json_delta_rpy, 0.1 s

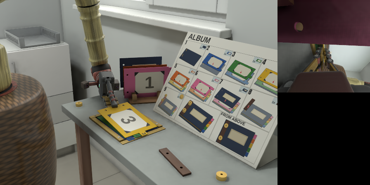R 425 -28 33, -40 -90 -16, -2 -17 99, 1. Base. Camera -108 -814 452, 59 72 -37, 77 -63 0

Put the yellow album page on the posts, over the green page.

{"arm": {"position": {"x": -0.1, "y": 1.6, "z": -0.8}, "grip": 0.00}}
